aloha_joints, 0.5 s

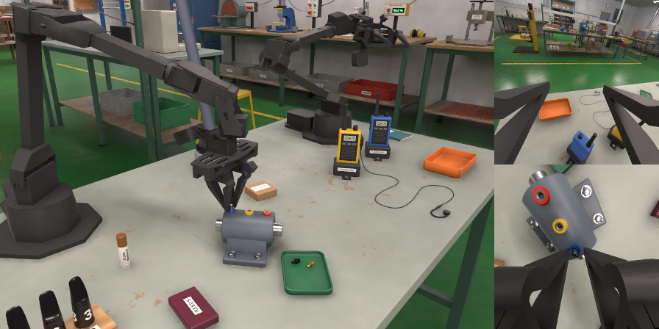R joints 41 11 102 0 68 -154, 354 -211 893, 0 0 -100, 27 -96 0, 18. L joints -83 -63 142 77 99 104, 258 477 1121, 94 -23 -25, -22 -97 8, 66. Camera 878 -609 1250, -70 59 -39, 65 76 0
[-1.444, -1.100, 2.486, 1.339, 1.725, 1.810, 1.00, 0.721, 0.189, 1.775, 0.002, 1.180, -2.692, 0.27]

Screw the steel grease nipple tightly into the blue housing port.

[-1.444, -1.100, 2.486, 1.339, 1.725, 1.810, 1.00, 0.726, 0.189, 1.775, 0.002, 1.175, -2.691, 0.00]
